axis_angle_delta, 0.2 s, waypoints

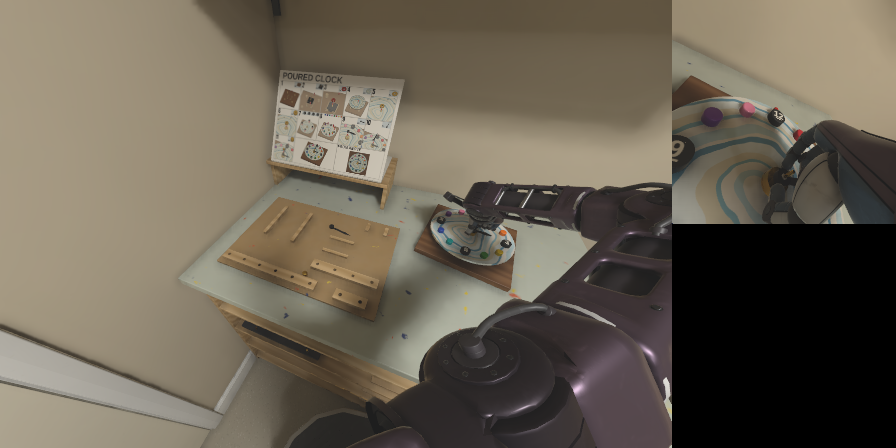R 280 -651 55, 0 -6 -100, -2 -100 6, 10, tips 15 23 91, 15 53 91, 5 38 53, -9 36 47, -19 35 43. Base. Head -34 44. Camera 118 -50 532, 60 -40 -69, -56 -83 0

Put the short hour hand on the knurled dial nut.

position: 0.0 0.0 0.0; gripper: 1.5; thumb: 0.0 -0.2 0.0; index: -0.1 0.4 0.0; middle: 0.0 0.0 0.5; ring: 0.0 -0.1 0.4; little: 0.0 -0.1 0.3
base: 0.0 0.0 0.0
